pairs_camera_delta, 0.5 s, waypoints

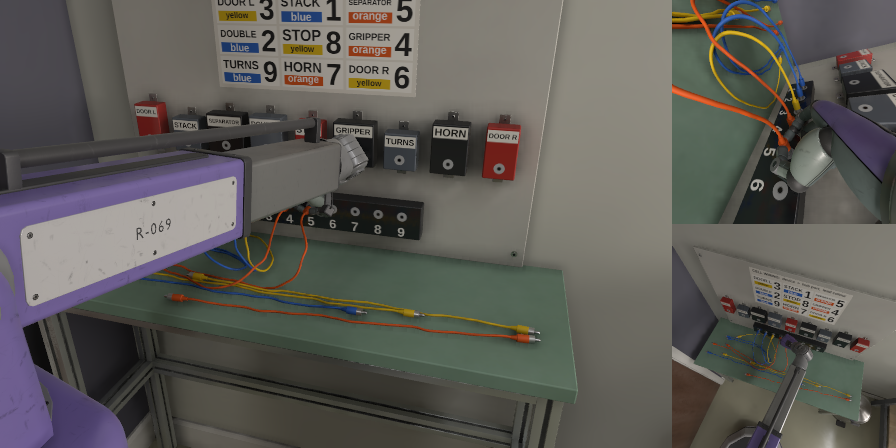R -59 -26 1168, 17 51 85, -93 -19 30, 0, tips 19 36 104, 19 59 103, 7 33 70, -8 29 64, -17 31 56. Base. Camera 1367, -1 -91 -42

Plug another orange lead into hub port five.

position x=+3 y=-3 z=+11 rotation rx=+0.0 ry=+0.0 rz=+0.0 grip=+1 thumb thumb_x=+2 thumb_y=+21 thumb_z=-14 index index_x=+4 index_y=-16 index_z=-11 middle middle_x=+0 middle_y=+0 middle_z=+0 ring ring_x=+0 ring_y=+0 ring_z=-1 little little_x=+0 little_y=+0 little_z=+1 | base forward=+0 left=+0 turn_left=+0.0
